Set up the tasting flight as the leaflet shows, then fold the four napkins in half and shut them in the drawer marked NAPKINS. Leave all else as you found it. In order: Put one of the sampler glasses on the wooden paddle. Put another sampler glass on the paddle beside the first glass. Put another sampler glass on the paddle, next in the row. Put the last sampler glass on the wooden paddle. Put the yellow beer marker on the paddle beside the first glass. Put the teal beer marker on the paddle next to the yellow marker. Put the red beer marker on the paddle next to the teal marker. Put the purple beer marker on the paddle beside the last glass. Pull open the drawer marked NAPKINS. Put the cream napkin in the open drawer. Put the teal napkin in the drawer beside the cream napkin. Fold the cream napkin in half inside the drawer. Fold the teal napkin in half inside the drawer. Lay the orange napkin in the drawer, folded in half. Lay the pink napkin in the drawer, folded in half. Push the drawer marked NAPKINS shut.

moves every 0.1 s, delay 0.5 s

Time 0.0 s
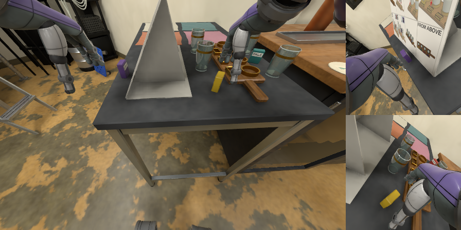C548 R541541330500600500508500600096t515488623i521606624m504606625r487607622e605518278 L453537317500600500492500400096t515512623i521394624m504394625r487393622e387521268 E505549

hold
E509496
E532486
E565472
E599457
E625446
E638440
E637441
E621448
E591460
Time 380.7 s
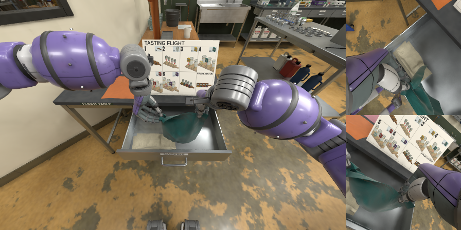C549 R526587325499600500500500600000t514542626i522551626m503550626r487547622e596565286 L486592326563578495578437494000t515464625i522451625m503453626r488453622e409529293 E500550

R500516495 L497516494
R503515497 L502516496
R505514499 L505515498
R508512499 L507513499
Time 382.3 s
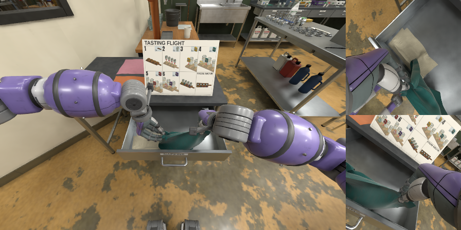C549 R533602318500600500500500600000t514542626i522551626m503550626r487547622e606569274 L492609318567574492574433492000t515464625i522451625m503453626r488453622e411539294 E500550

R519501500 L519500501e517499508
R518500502 L518500502
R516500506 L516500505
R513501509 L513501508
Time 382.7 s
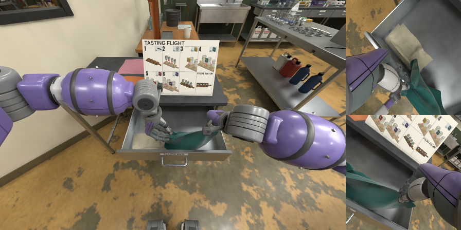C549 R542602318500600500500500600000t514542626i522551626m503550626r487547622e614563267 L500609318566574492574433492000t515464625i522451625m503453626r488453622e419540299 E500550

R511500511 L511500511
R509499513 L509500513
R507500514 L508499514
R505500517 L506499516
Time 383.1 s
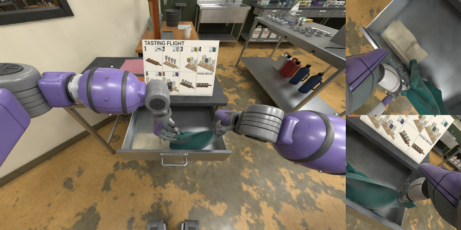C549 R549603319500600500500500600000t514542626i522551626m503550626r487547622e619559262 L508609319566574492574433492000t515464625i522451625m503453626r488453622e426540303 E500550

R503500518 L503500518
R501499519 L501500519
R500500518 L500500519
R500500518 L501500519
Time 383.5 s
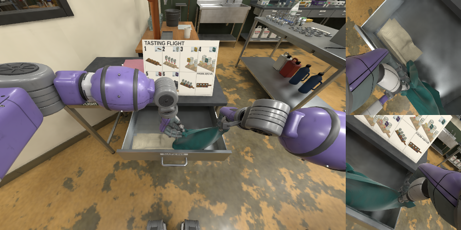C549 R553603323500600500500500600000t514542626i522551626m503550626r487547622e620557261 L512610323566574492574433492000t515464625i522451625m503453626r488453622e430541304 E500550

R501500518 L501500518e507498503
R501500519e494500511 L501500519e508497503
R501500518 L500500519
R500499515 L500500515
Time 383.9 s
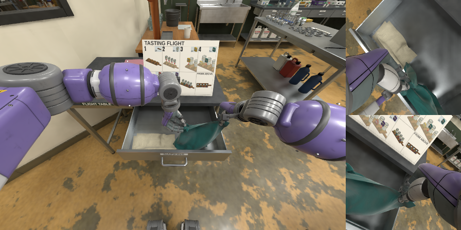C549 R555603330500600500500500600000t514542626i522551626m503550626r487547622e618558263 L514609330566574492574433492000t515464625i522451625m503453626r488453622e433541305 E500550

R500500511 L500501511
hold
hold
hold
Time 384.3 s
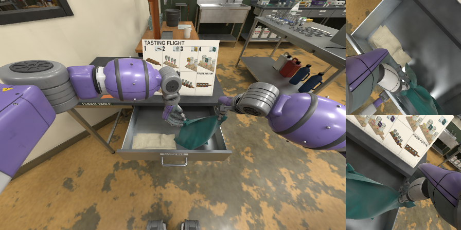C549 R555603338500600499500501600000t514542626i522551626m503550626r487547622e616559267 L514609338566574492574433492000t515464625i522451625m503453626r488453622e436541306 E500550

hold
hold
R500496501 L500496501
R500491502 L500492502
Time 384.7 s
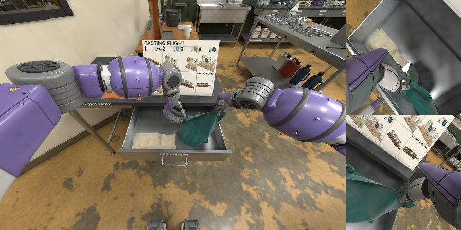C549 R555603343500600500500500600000t514542626i522551626m503550626r487547622e614559270 L514609343566574492574433492000t515464625i522451625m503453626r488453622e439541306 E500550

R500485503 L500486502
R500482503 L500483502
R500480504 L500482503
R500482505 L500483504
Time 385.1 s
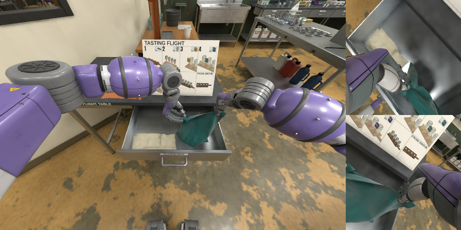C549 R555602343500600500500500600000t514542626i522551626m503550626r487547622e614559270 L514609343566574493574433492000t515464625i522451625m503453626r488453622e439541306 E500550

R500487511 L500486508
R500492518 L501490513
R500497523 L500495518
R501499525 L500497521
